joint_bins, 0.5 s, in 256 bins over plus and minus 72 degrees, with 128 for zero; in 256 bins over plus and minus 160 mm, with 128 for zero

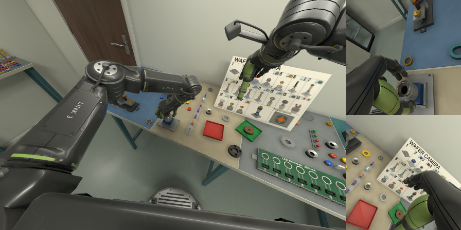R joints 118 48 -90 118 -101 98 -94, 452 -197 305, 0 0 -100, 94 -33 0, 96, tips 15 -12 123, 21 106 124, 4 106 125, -13 107 122, -28 104 102. L joints 94 3 -112 73 -88 107 -13, 485 75 70, 0 0 -100, 16 -99 0, 51, tips 15 -14 124, 24 -80 125, 7 -80 125, -10 -40 66, -22 -40 59. Torso joints 433. Base. Head 6 50. Camera 100 6 547, 63 7 -77, 10 -99 0

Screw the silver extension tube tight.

127 128 127 129 127 127 129 255 128 128 128 128 128 128 128 128 128 128 128 128 128 128 128 118 127 135 86 169 132 195 136 128 128 128 128 128 128 128 128 128 128 128 128 129 129 128 133 128 128 128 128 128
